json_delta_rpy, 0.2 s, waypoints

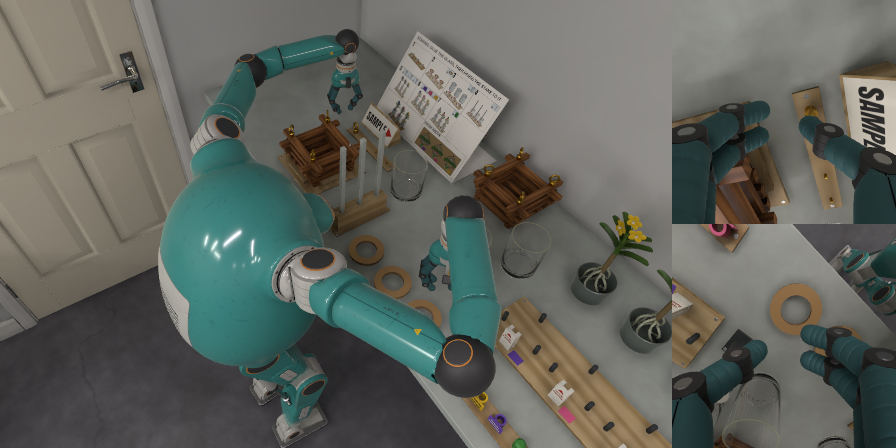R 305 -313 206, -1 -1 -100, -70 71 0, 25, tips 0 -22 146, 12 21 147, -12 20 146. L 530 433 100, -2 0 -100, 95 -32 -1, 23, tips 0 21 146, 12 -19 147, -12 -19 147. Base. Camera -232 -705 1178, 34 53 -78, 85 -53 1

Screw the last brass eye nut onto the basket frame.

{"right": {"position": {"x": -0.1, "y": 0.0, "z": 0.0}, "thumb": {"thumb_x": 0.0, "thumb_y": 0.6, "thumb_z": 0.0}, "index": {"index_x": 0.0, "index_y": -0.4, "index_z": -0.1}, "middle": {"middle_x": 0.0, "middle_y": 0.1, "middle_z": -0.1}}, "left": {"position": {"x": 15.1, "y": -14.3, "z": -16.3}, "rotation": {"roll": 0.6, "pitch": -0.5, "yaw": 11.3}, "thumb": {"thumb_x": 0.0, "thumb_y": -0.3, "thumb_z": 0.1}, "index": {"index_x": 0.0, "index_y": -0.4, "index_z": 0.1}, "middle": {"middle_x": 0.0, "middle_y": -0.3, "middle_z": 0.1}}}
